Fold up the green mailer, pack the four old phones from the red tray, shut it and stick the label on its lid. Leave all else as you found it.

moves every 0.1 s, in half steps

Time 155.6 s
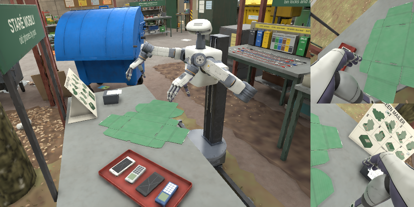C527 R458623601500600500405500467096t515488623i521606624m504606625r487607622l472604602e473593691 L525622507500600500595500533096t515512623i521394624m504394625r487393622l472396602e615620509

hold
R500498500 L500498500
R500490500e500490500 L500490500e500490500
R500478500e500478500 L500478500e500478500
R500466500e500466500 L500466500e500468500
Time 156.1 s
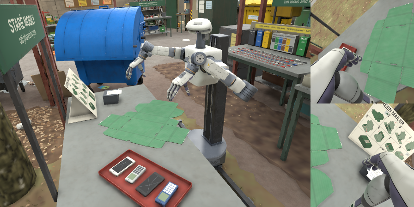C527 R458621601500600500405500467096t515488623i521606624m504606625r487607622l472604602e473591691 L525619507500600500595500533096t515512623i521394624m504394625r487393622l472396602e615618509

R500458500e500460500 L500458500e500458500
R500450500e501454498 L500450500e500448500
R500446500e501450498 L500446500e501444498
R500450500e500452500 L500450500e500450500
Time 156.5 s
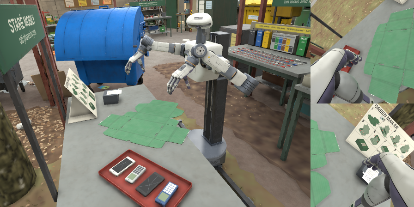C527 R458610601500600500405500467096t515488623i521606624m504606625r487607622l472604602e473581691 L525609507500600500595500533096t515512623i521394624m504394625r487393622l472396602e615607509

R500454500e500454500 L500454500e500454500
R500456500e500454500 L500456500e500456500
R500456500e500456500 L500458500e500456500
R500456500e500458500 L500458500e500458500
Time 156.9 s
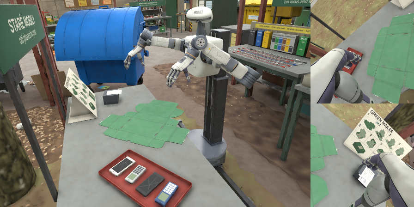C527 R458601601500600500405500467096t515488623i521606624m504606625r487607622l472604602e473572691 L525599507500600500595500533096t515512623i521394624m504394625r487393622l472396602e615598509

R500460500e500458500 L500458500e500460500
R500460500e500458500 L500458500e500458500
R500460500e500458500 L500460500e500460500
R500458500e500460500 L500460500e500460500
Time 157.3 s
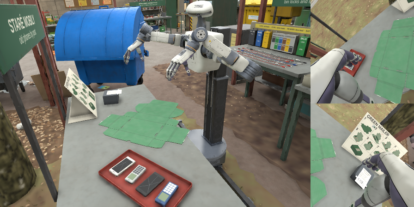C527 R458592601500600500405500467096t515488623i521606624m504606625r487607622l472604602e473563691 L525590507500600500595500533096t515512623i521394624m504394625r487393622l472396602e615589509

R500458500e500460500 L500458500e500458500
R500458500e500458500 L500458500e500458500
R502462501e500458500 L500460500e500460500
R500460500e500460500 L500460500e500460500
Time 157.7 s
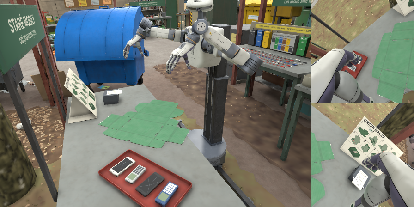C527 R458583601500600500405500467096t515488623i521606624m504606625r487607622l472604602e473554691 L525581507500600500595500533096t515512623i521394624m504394625r487393622l472396602e615580509

R500460500e500460500 L500460500e500460500
R500460500e500460500 L500460500e500460500
R500462500e500460500 L500462500e500462500
R500464500e500462500 L500464500e500466500
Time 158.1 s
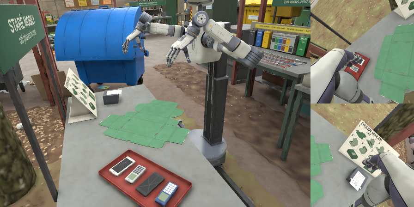C527 R458575601500600500405500467096t515488623i521606624m504606625r487607622l472604602e473545691 L525573507500600500595500533096t515512623i521394624m504394625r487393622l472396602e615571509

R500472500e499468502 L500472500e499474502
R500482500e497478501 L500482500e499484502
hold
hold
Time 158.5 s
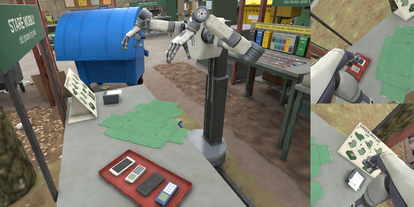C527 R458570601500600500405500467096t515488623i521606624m504606625r487607622l472604602e473541691 L525569508500600500595500533096t515512623i521394624m504394625r487393622l472396602e615568509

hold
hold
hold
B500501499
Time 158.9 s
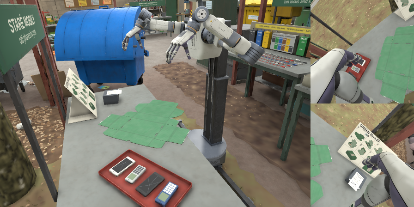C527 R458571601500600500405500467096t515488623i521606624m504606625r487607622l472604602e473541691 L525569507500600500595500533096t515512623i521394624m504394625r487393622l472396602e615568509

B500507496
B500518490
B500531483
B499543477
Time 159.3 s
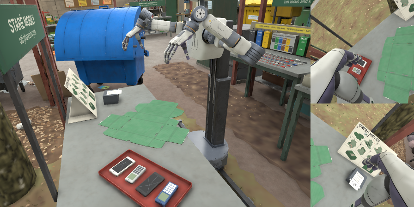C527 R458570600500600499405500470096t515488623i521606624m504606625r487607622l472604602e476541687 L523568504500600499595500530096t515512623i521394624m504394625r487393622l472396602e613568501

B498552472
B497559469
B496563466
B494563465
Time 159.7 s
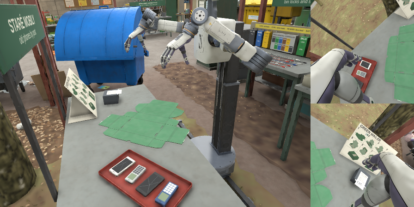C527 R464570586500600500402500480096t515488623i521606624m504606625r487607622l472604602e489541675 L518569484500600500598500520096t515512623i521394624m504394625r487393622l472396602e609567477

B492562466
B491559468
B491552471
B491543475
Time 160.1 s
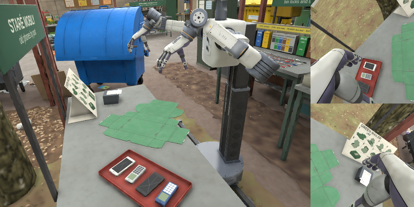C527 R471570575500600500401500490096t515488623i521606624m504606625r487607622l472604602e504541661 L515569468500600500599500510096t515512623i521394624m504394625r487393622l472396602e603567452

B492533481
B495522487
B498509494
hold
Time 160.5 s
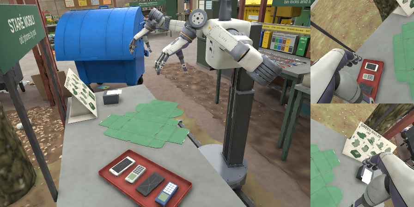C527 R473570572500600500400500493096t515488623i521606624m504606625r487607622l472604602e510541655 L513569464500600500600500507096t515512623i521394624m504394625r487393622l472396602e601568442

hold
hold
hold
hold
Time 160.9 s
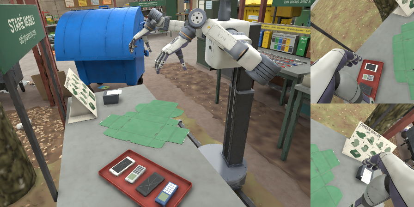C527 R472570573500600500400500493096t515488623i521606624m504606625r487607622l472604602e510541656 L513569465500600500600500507096t515512623i521394624m504394625r487393622l472396602e601568443

hold
hold
hold
Lt502499500i500498499
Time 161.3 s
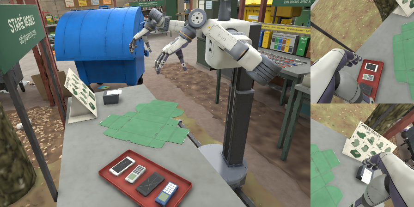C527 R472570573500600500400500493096t515488623i521606624m504606625r487607622l472604602e510541655 L513569465500600500600500507096t515512623i521394624m504394625r487393622l472396602e601568443

Lt527482502i501494497m500494499r500498500
Lt554452492i503477487m500480496r499489496l498497498
Lt557424473i505467478m500466488r497476488l495493495
Lt526411455i505467474m500466484r496471483l491486489
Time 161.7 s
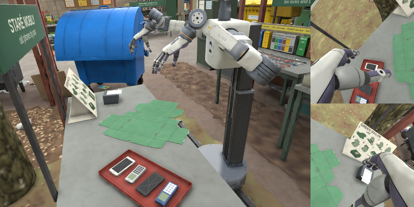C527 R472570573500600500400500493096t515488623i521606624m504606625r487607622l472604602e510541655 L513569465500600500600500507071t577455609i524372612m504367618r486376614l469393601e601568443

Lt489427458i503478480m501478486r497480486l490484485
Li501491490m501490491r498490492l493488488
Li501495495m500493492r499492492l497495494
Lt492495498r499493493l499497496
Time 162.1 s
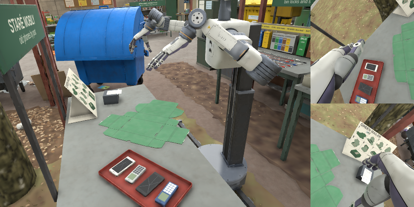C527 R472570573500600500400500493096t515488623i521606624m504606625r487607622l472604602e510541655 L513569465500600500600500507030t558398575i527358599m504349604r483358601l461381590e601568443

Rt502501500i500502499 Lt496498499i501497496m500496496l499496495
Rt527518502i501506497m500506499r500502499 Lt498499500i500499498
Rt554548492i503523487m500519496r499511496l498503498 Li499500500
Rt557576473i505533478m500534487r497525488l495508495 Lt500499499i500501500
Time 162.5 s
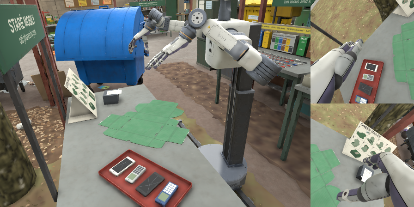C527 R472570573500600500400500493092t543505625i522610622m504614624r487610620l472605602e510541655 L513569465500600500600500507030t556397575i527356596m504347602r483355597l461379588e601568443

Rt526589455i505533474m500534484r496529483l491514489
Rt490573458i503522480m501527482r497520487l490516486
Rt477543475i501509490m501513489r498510492l493510490
Ri501505495m500506493r499508492 Lt501500500
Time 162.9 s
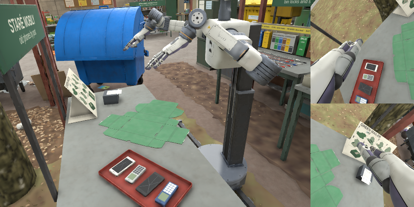C527 R472570573500600500400500493031t561601576i526642600m505651604r483639604l461620589e510541655 L513569465500600500600500507029t556396574i527357596m504347602r483355597l461379588e601568443

Rt491505498l499502497 Li500500501
Rt496502499i501503496l500500499
R501504496497500497500i500501498
R506510489492500493500i499500500l499503496 Lt499500500
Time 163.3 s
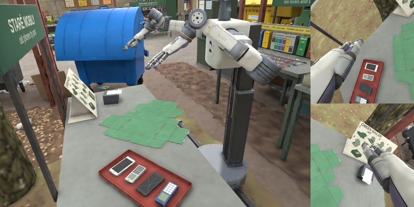C527 R473571572502600498400501493030t555604574i527644596m504653602r483644598l461618591e510541655 L513569465500600500600500507029t557396574i527357597m504347602r483355597l461379588e601568443

R511518479487500489500i500499500e499506502
R518524470480502485500e499506502
R525528462472504478500e499512504 Li500500499
R533532452463506471500e498520506
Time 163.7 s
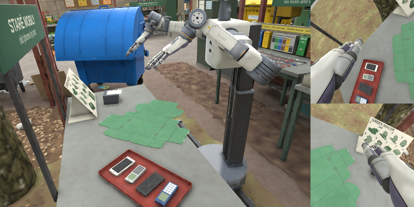C527 R478576564515597482401514493029t555604574i527643596m504653602r483644598l461620589e510543656 L513569465500600500600500507029t556396574i527357597m504347602r483355597l461379588e601568443

R539532446460508463500e498522506
R547528442454512455500i500500501e499526510 Li500499500
R551522437450518449500e499530510
R555512432446524440500e498534506
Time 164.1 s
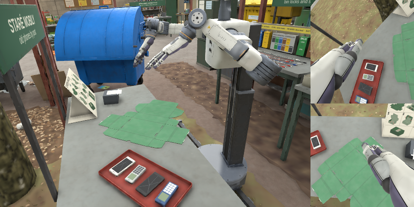C527 R488581552538580453408540494029t555604574i527643597m504653602r483644598l461620589e509548657 L513569465500600500600500507030t556396574i527356596m504347602r483355597l461379588e601568443

R553500431443528430500e499536508
R545488435442534421500e502538513
R532476441443540413500e502542513
R515466448444546403500i500500499e504544514
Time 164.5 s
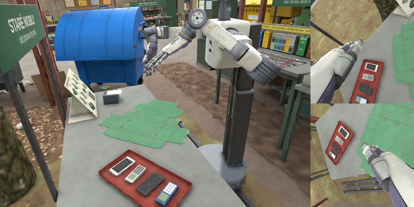C527 R498575535551517415448584486029t555604574i527643597m504653602r483644598l461620589e509556659 L513569465500600500600500507030t556396574i527356597m504347602r483355597l461379588e601568443

R495460458447552394500e504546512
R470462469450554386500e505546510
R452476480452556378500i500501500e506544508 Ll500501500
R434494488456558373500e506540506
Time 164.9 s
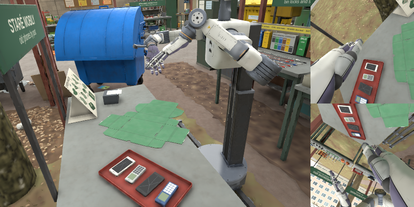C527 R489566529500460409518590460030t555604574i527644596m504653602r483644598l461620589e510565661 L513569465500600500600500507030t556396574i527356597m504347602r483355597l461380589e601568443

R425520498463558367500e506538502
R419550509465558366500 Ll499496495
R420580519468560365500
R427608530469562365500 Ll499496495
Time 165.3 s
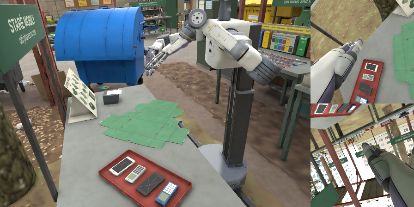C527 R470579532428478434558533425029t555604574i527644597m504653602r483644598l461620589e511573661 L513569465500600500600500507030t556396574i527356597m504347602r483355597l461380588e601568443

R439632543473566368500
R459652554477568374500
R477656562481570382500e509530499
R487642570482574391500e507524498
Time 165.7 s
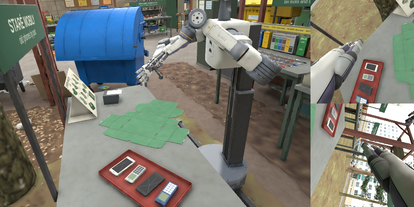C527 R461614546416548476516480403029t555604574i527644597m504653602r483644598l461620589e513581660 L513569465500600500600500507030t556396574i527356597m504347602r483355597l461380588e601568443

R488604574481576405500e506518500
R485574575483576418500e506516502
R488550574484574427500
R502540568489568433500
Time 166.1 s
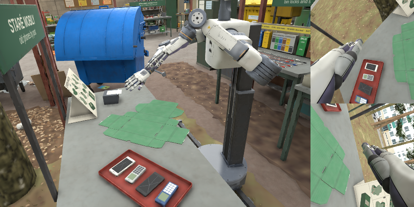C527 R460629560448585502457476413029t555604574i527644597m504653602r483644598l461620589e515585661 L513569465500600500600500507030t556396574i527356597m504347602r483355597l461380588e601568443

R514534559491560440500
R523530552493552445500
R527524545496546450500
R530516537498538457500
